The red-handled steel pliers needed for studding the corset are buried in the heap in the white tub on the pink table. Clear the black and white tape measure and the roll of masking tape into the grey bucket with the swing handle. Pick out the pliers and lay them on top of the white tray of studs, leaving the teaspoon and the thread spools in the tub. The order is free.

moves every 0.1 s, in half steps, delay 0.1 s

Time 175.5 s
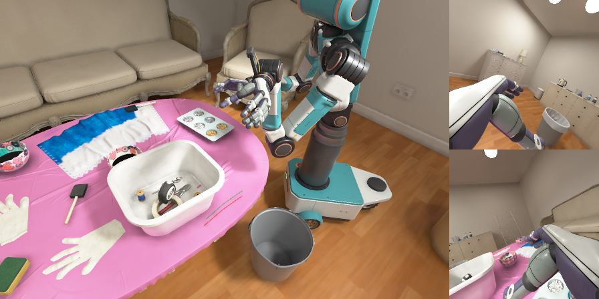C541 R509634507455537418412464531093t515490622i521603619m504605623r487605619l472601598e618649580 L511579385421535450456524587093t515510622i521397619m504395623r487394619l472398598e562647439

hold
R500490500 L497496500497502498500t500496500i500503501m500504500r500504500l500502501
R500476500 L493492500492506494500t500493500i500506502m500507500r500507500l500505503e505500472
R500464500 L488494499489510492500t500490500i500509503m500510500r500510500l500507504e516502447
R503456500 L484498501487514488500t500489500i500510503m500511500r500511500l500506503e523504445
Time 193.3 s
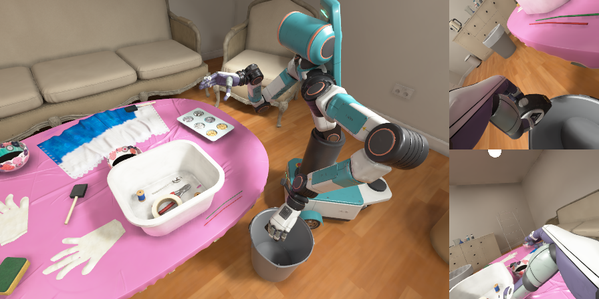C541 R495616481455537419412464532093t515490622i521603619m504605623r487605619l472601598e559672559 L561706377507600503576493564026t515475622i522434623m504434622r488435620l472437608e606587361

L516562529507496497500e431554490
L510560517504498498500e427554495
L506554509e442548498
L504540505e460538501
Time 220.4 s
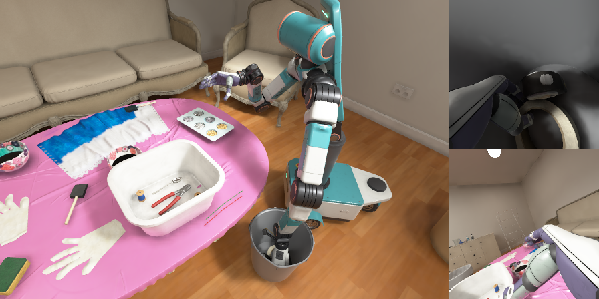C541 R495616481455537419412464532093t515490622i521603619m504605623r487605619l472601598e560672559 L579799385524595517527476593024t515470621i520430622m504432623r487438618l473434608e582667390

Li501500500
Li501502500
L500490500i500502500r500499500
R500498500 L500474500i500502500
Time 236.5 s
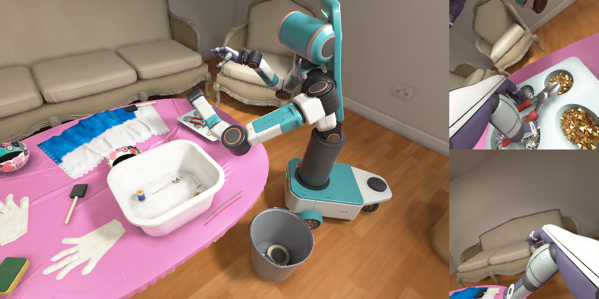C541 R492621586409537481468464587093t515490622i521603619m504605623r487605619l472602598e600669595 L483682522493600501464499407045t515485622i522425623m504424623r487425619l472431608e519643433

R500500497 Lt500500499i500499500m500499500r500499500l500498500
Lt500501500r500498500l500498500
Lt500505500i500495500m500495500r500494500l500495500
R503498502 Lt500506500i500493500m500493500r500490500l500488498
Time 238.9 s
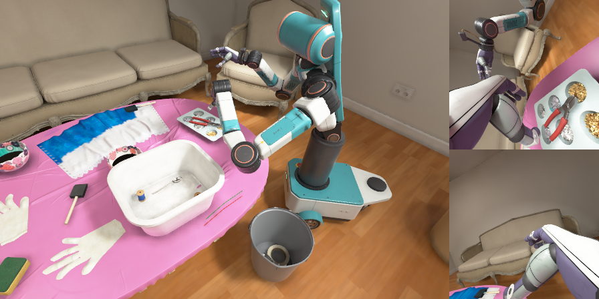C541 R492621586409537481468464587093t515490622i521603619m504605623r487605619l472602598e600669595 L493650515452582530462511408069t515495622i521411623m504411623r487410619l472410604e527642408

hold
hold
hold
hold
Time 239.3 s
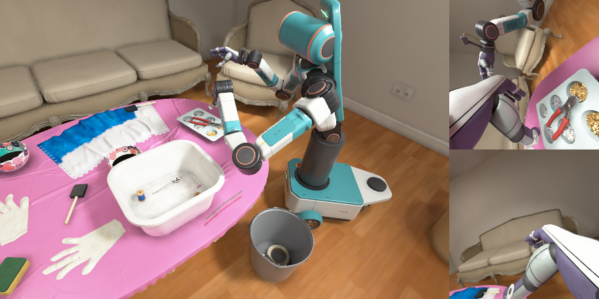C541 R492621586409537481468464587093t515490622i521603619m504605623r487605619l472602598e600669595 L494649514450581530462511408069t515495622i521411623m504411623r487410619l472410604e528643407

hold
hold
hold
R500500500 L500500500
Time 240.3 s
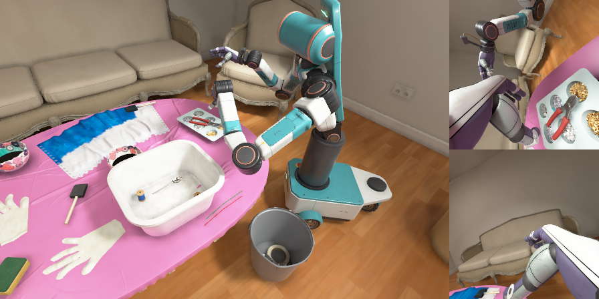C541 R492621586409537481467464587093t515490622i521603619m504605623r487605619l472602598e600669595 L493649514450581530462511408069t515495622i521411623m504411623r487410619l472410604e528642407

hold
hold
hold
hold
hold
hold
hold
hold
hold
R502498501
hold
R500500500 L500500500
R502498501 L499500502
R502498501
hold
hold
hold
hold
hold
hold
hold
hold
hold
hold
hold
R501498498
hold
R500498500 L500500500
R498498499 L498498499
hold
hold
hold
hold
hold
hold
hold
hold
hold
hold
hold
hold
hold
hold
hold
R502500501 L502500501
R503500502 L502500504
R503498502
R502498501
hold
hold
hold
hold
hold
hold
hold
hold
hold
R501498498 L501498498
hold
L500498497
hold
hold
hold
hold
hold
hold
hold
hold
hold
hold
hold
hold
hold
hold
hold
R503500502 L502500501
L502500504
hold
hold
hold
hold
hold
L500498497
hold
R500498500
hold
hold
hold
hold
hold
R500498497 L501500498
hold
hold
L500498500
hold
hold
R502500501 L502498501
hold
hold
hold
hold
hold
hold
hold
R500498500
R502498501
R502498501
hold
hold
hold
hold
hold
hold
hold
hold
hold
hold
R501498498 L502498497
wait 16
R500500500 L500500500
R502500501 L500500503
R500498503
done
